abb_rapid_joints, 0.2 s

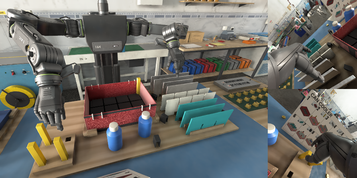R joints 103 32 -117 69 82 -46 45, 695 -213 181, 0 1 -100, 100 -1 0, 21, tips 12 16 104, 13 63 105, 6 37 62, -8 34 55, -18 32 50. L joints 75 73 -70 123 61 -73 52, 494 283 208, 0 0 -100, -100 0 0, 61, tips 13 11 103, 13 -89 104, 5 -37 62, -8 -34 56, -18 -33 50. Torso joints 731. Base. Camera 1034 -86 482, -82 25 -52, 28 96 1
T_ROB_R: MoveAbsJ [103.4,32.4,-117.1,69.0,82.3,-46.5,45.2], vmax, fine, tool0;
T_ROB_R: g_MoveTo 20.8;
T_ROB_R: Set_thumb [12.3,16.3,104.4];
T_ROB_R: Set_index [12.9,62.7,105.1];
T_ROB_R: Set_middle [5.6,36.5,62.3];
T_ROB_R: Set_ring [-8.0,34.2,55.0];
T_ROB_R: Set_little [-18.1,32.4,50.0];
T_ROB_L: MoveAbsJ [74.9,73.2,-69.9,123.3,60.9,-73.0,52.0], vmax, fine, tool0;
T_ROB_L: g_MoveTo 60.9;
T_ROB_L: Set_thumb [12.7,10.6,103.2];
T_ROB_L: Set_index [12.9,-88.9,103.9];
T_ROB_L: Set_middle [5.0,-36.8,62.3];
T_ROB_L: Set_ring [-8.5,-33.8,55.8];
T_ROB_L: Set_little [-18.1,-33.2,49.9];
Set_torso [731.0];
Set_base [0.0,0.0,0.0];

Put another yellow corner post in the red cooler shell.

T_ROB_R: MoveAbsJ [98.9,31.3,-115.4,61.1,84.9,-43.5,37.8], vmax, fine, tool0;
T_ROB_R: Set_thumb [12.1,16.4,104.4];
T_ROB_R: Set_index [12.8,63.0,104.9];
T_ROB_R: Set_middle [5.7,36.6,61.7];
T_ROB_R: Set_ring [-8.0,34.2,54.3];
T_ROB_R: Set_little [-17.7,32.6,49.3];
T_ROB_L: g_MoveTo 60.6;
T_ROB_L: Set_thumb [12.6,10.4,103.3];
T_ROB_L: Set_index [13.3,-89.1,104.2];
T_ROB_L: Set_middle [4.8,-36.3,63.1];
T_ROB_L: Set_ring [-8.5,-33.9,55.7];
T_ROB_L: Set_little [-17.9,-33.3,49.9];
Set_base [-0.1,-0.1,0.0];
